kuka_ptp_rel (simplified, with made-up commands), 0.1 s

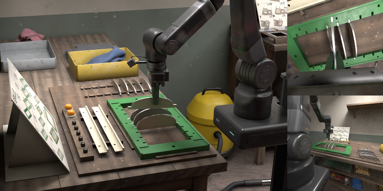R joints -14 26 99 0 54 23, 474 33 984, 0 0 -100, -16 -99 0, 5. Torso joints 469. Base. Camera 968 1551 1625, -26 -89 -36, -96 28 0

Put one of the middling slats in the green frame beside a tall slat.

PTP_REL {A1 -2.73, A2 0.29, A3 0.59, A4 -0.56, A5 -0.87, A6 -0.33}
GRIP(0.4)
